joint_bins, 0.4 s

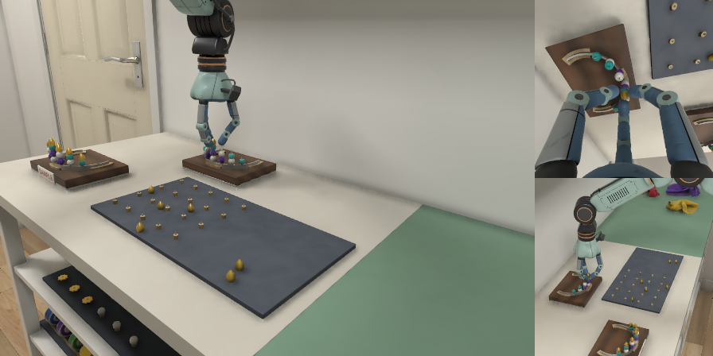R joints -18 54 60 -3 59 -118, 609 202 87, 1 0 -100, -74 68 -1, 17, tips 0 -17 146, 14 9 146, -14 8 146. Torso joints 286. Base. Camera 57 -414 303, 72 60 -35, 65 -76 4

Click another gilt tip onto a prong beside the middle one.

132 98 173 128 112 145 41 128 127 129 130 129 129 127 129 128 128 128 128 128
